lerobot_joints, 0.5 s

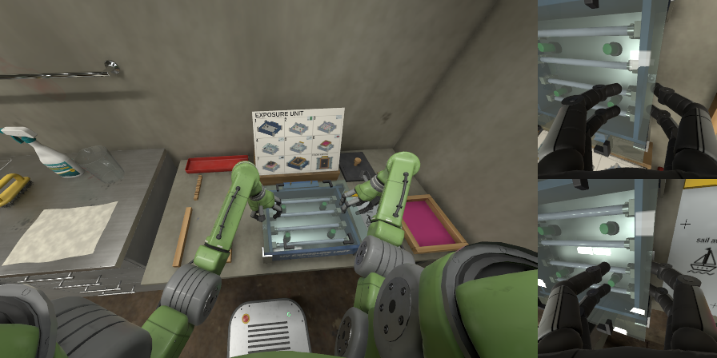R joints 33 -11 82 33 78 -150 124, 450 -366 128, -1 30 -95, -1 -95 -30, 46, tips 18 -31 146, 18 31 147, -18 32 147, -18 -34 147. L joints -24 -21 80 49 61 -126 -18, 452 -41 126, -1 -30 -95, 0 95 -30, 39, tips 19 40 147, 18 -15 142, -18 -18 142, -18 38 147. Torso joints 748. Base. Camera 110 -8 769, 63 -5 -78, -8 -100 0
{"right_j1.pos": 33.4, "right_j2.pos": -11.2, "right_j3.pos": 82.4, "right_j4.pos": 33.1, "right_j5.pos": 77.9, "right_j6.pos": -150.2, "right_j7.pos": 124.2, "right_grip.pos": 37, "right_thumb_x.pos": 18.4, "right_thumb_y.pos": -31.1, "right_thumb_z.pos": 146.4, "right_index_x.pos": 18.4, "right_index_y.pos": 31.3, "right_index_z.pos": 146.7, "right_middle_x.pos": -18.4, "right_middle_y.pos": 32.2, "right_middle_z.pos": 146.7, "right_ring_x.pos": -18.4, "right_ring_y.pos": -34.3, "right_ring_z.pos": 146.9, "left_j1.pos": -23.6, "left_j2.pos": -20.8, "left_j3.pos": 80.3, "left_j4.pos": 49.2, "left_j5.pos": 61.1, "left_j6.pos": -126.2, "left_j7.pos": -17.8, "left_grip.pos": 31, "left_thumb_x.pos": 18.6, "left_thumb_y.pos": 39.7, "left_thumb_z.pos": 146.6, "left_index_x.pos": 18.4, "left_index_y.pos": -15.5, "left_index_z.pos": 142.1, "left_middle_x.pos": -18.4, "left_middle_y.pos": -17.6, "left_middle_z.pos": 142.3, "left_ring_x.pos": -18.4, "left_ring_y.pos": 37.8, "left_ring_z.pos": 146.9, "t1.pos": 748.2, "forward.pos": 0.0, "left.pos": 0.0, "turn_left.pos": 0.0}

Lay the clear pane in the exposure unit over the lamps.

{"right_j1.pos": 32.4, "right_j2.pos": -12.5, "right_j3.pos": 80.3, "right_j4.pos": 36.2, "right_j5.pos": 75.3, "right_j6.pos": -147.7, "right_j7.pos": 122.7, "right_grip.pos": 25, "right_thumb_x.pos": 18.4, "right_thumb_y.pos": -30.8, "right_thumb_z.pos": 146.3, "right_index_x.pos": 18.4, "right_index_y.pos": 8.6, "right_index_z.pos": 140.8, "right_middle_x.pos": -18.4, "right_middle_y.pos": 6.2, "right_middle_z.pos": 139.7, "right_ring_x.pos": -18.4, "right_ring_y.pos": -19.4, "right_ring_z.pos": 145.2, "left_j1.pos": -24.5, "left_j2.pos": -19.8, "left_j3.pos": 78.7, "left_j4.pos": 48.9, "left_j5.pos": 59.4, "left_j6.pos": -124.7, "left_j7.pos": -18.1, "left_grip.pos": 19, "left_thumb_x.pos": 18.6, "left_thumb_y.pos": 22.5, "left_thumb_z.pos": 143.5, "left_index_x.pos": 18.4, "left_index_y.pos": -11.7, "left_index_z.pos": 141.7, "left_middle_x.pos": -18.4, "left_middle_y.pos": -10.9, "left_middle_z.pos": 141.2, "left_ring_x.pos": -18.4, "left_ring_y.pos": 14.8, "left_ring_z.pos": 141.7, "t1.pos": 748.4, "forward.pos": 0.0, "left.pos": 0.0, "turn_left.pos": 0.0}
